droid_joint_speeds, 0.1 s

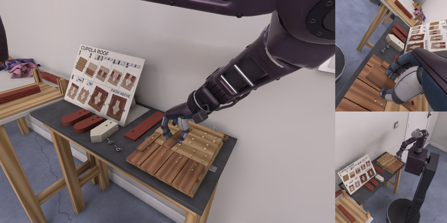R joints 87 95 -130 111 123 -34 -84, 278 -328 160, -1 1 -100, 38 93 0, 21, tips 12 21 104, 20 54 105, 5 55 105, -9 36 47, -18 35 43. Torso joints 839. Base. Camera -129 -386 475, 85 17 -50, 23 -97 6

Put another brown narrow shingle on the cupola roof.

[0.00, -0.02, 0.00, -0.02, 0.02, 0.00, -0.01, 0.91, 0.000, 0.000, 0.000, 0.000, 0.000, 0.000, 0.000, 0.000, 0.000, 0.000, 0.000, 0.000, 0.000, 0.000, 0.000, 0.000, 0.004, -0.210, 0.15]
